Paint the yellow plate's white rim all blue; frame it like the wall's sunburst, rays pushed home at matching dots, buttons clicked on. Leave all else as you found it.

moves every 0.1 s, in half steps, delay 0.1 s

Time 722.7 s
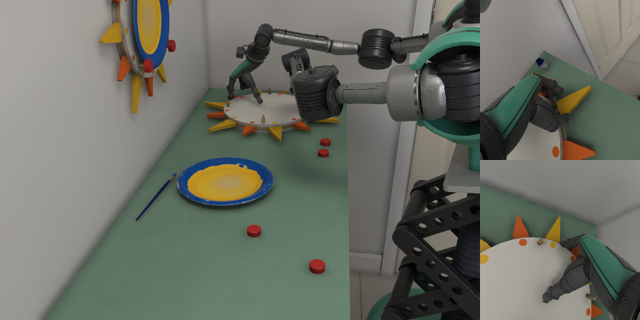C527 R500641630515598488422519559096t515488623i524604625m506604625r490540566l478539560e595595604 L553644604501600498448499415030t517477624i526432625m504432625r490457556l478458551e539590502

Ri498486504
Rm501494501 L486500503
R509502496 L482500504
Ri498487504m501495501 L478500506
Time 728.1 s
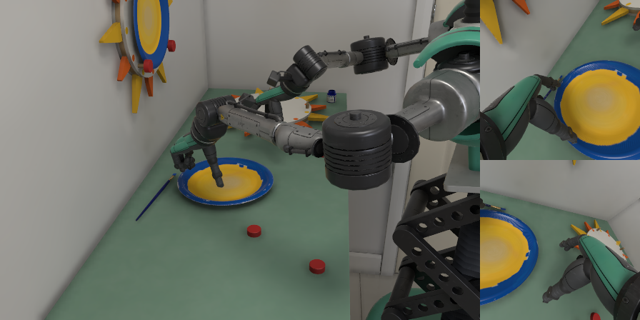C527 R512630537493599491429501570096t516488623i523606624m506606625r490540566l478539560e586597591 L473635497508599509573500432096t515513623i524394624m507394626r490460566l479461560e540578410

R487512482 L477500467500488500500
L484498477500492500500
L492498488
L497498495500498500500
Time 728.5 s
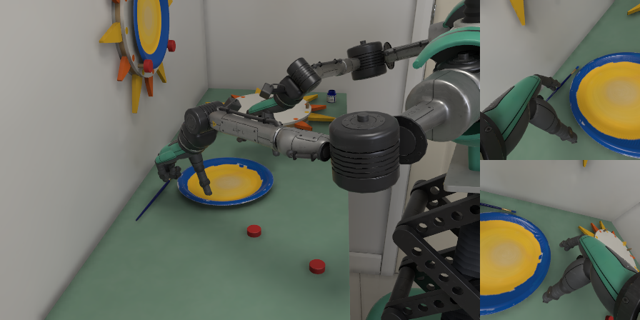C527 R508634532491599491429500571096t516488623i523606624m506606625r490540566l478539560e584598585 L467635488508599510580500440096t515513623i524394624m507394626r490460566l479461560e542578408

hold
L500500500
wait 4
R503498501
hold
hold
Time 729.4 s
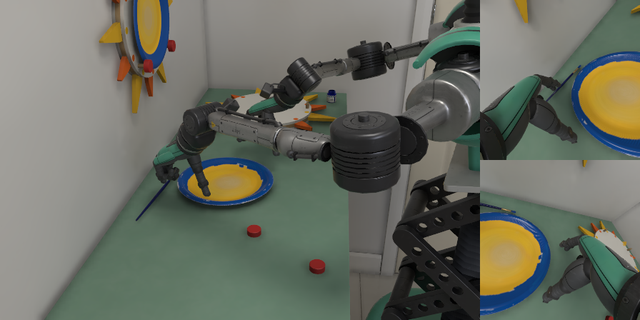C527 R509634533491599491429500571096t516488623i523606624m506606625r490540566l478539560e584598585 L467635488508599511580500441096t515513623i524394624m507394626r490460566l479461560e542578408

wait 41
R499520503 L504516500
R499538507 L506534499
R498550505 L506548499
R498546501e506514499 L503546501
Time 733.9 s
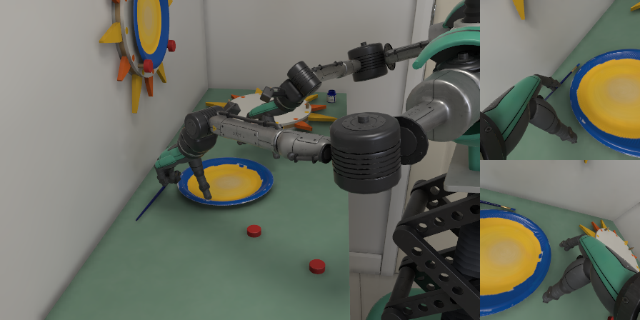C527 R509637533491599491429500571096t516488623i523606624m506606625r490540566l478539560e585600586 L467638488508599510580500441096t515513623i524394624m507394626r490460566l479461560e542578408

R499538498e504510498 L504538503
R501528497e502506499 L504528503
R502516499 L503514501
hold
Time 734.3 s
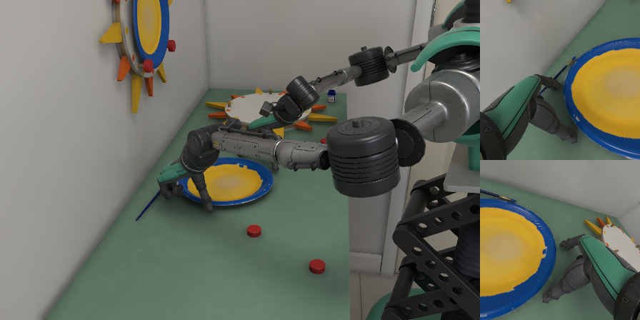C527 R508645533491599491429500571096t516488623i523606624m506606625r490540566l478539560e586602585 L468646488508599511580500440096t515513623i524394624m507394625r490460566l479461560e542580409

hold
Rm501500500 L500504500
R498500501
Rm501501500 Lm499499500
R495500498m500501500 L502502504
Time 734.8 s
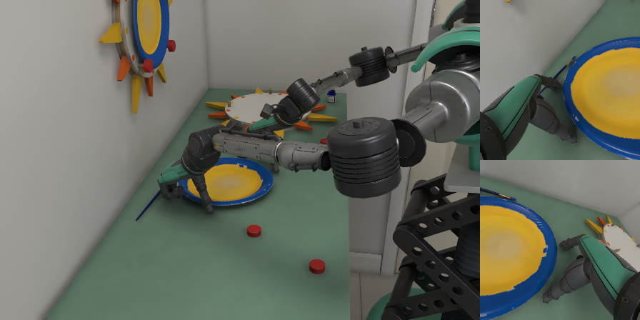C527 R508646533491599491429500571096t515488623i523606624m507606625r490540566l478539560e586602585 L468646488507599511580501441096t515513623i524394624m507394625r490460566l479461560e542580409

R490500494 L505500506
R488498490 L509498509
R490498489 L510498511
R491500491 L509498509
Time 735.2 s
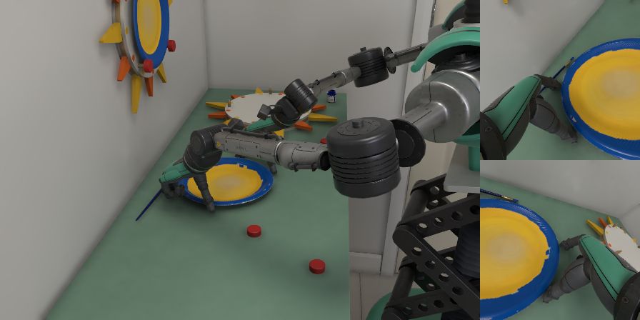C527 R507646532491599491429500571096t515488623i523606624m506607625r490540566l478539560e585602584 L469646489507599511580500441096t515513623i524394624m506393625r490460566l479461560e542580409

R491500491 L507498510
R494498492m500499500 L506498508
R497494495498500501500t501500500 L505494506m501501500
R498486496 L504486505
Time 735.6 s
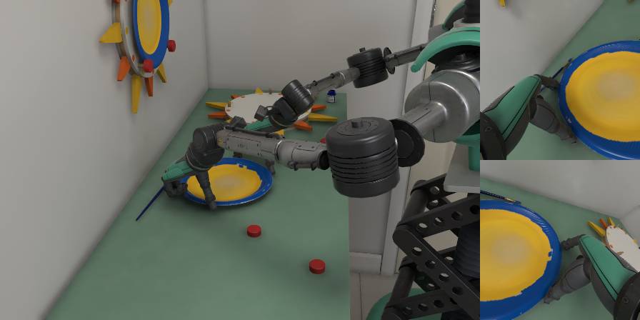C527 R505646531491599491429500571096t513487623i522606624m506607625r490540566l478539560e584602582 L470646491507599510581500441096t514513623i522393624m506393625r490460566l479461560e542580409

R499476498t503501500i502500500 L504476503t502499500
R499476498t504501501i502499500 L504478503
Rt505502501 Lt503499501i503502501
Ri503500500 L502496504t504499501
